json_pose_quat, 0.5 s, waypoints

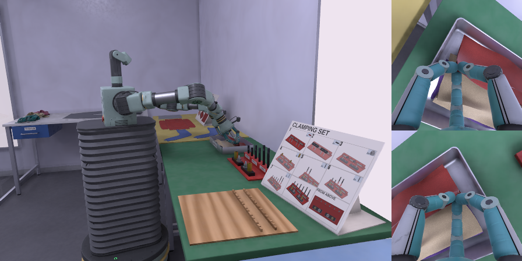R 672 -243 60, 50 -22 -84, -84 -36 -41, 0, tips 0 -12 145, 6 3 142, -5 3 142. L 711 -16 61, 54 3 -84, 67 -62 41, 1, tips 0 10 144, 7 -2 144, -7 -4 144. Base. Camera -124 -1737 486, 33 92 -20, 94 -34 -3
{"right": {"position": [0.672, -0.243, 0.060], "rotation": [0.063, -0.776, 0.562, -0.279], "gripper": 0.000, "thumb": [0.000, -0.012, 0.145], "index": [0.006, 0.003, 0.142], "middle": [-0.005, 0.003, 0.142]}, "left": {"position": [0.711, -0.016, 0.061], "rotation": [0.110, 0.861, 0.421, 0.262], "gripper": 0.001, "thumb": [0.000, 0.010, 0.144], "index": [0.007, -0.002, 0.144], "middle": [-0.007, -0.004, 0.144]}, "base": [0.000, 0.000, 0.000]}

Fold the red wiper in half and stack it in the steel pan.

{"right": {"position": [0.649, -0.239, 0.046], "rotation": [0.023, -0.797, 0.570, -0.200], "thumb": [0.000, -0.002, 0.139], "index": [-0.004, -0.002, 0.136], "middle": [0.004, -0.002, 0.137]}, "left": {"position": [0.689, -0.013, 0.047], "rotation": [0.052, 0.882, 0.427, 0.191], "gripper": 0.000, "thumb": [0.000, 0.000, 0.139], "index": [-0.006, 0.003, 0.136], "middle": [0.006, 0.003, 0.136]}}
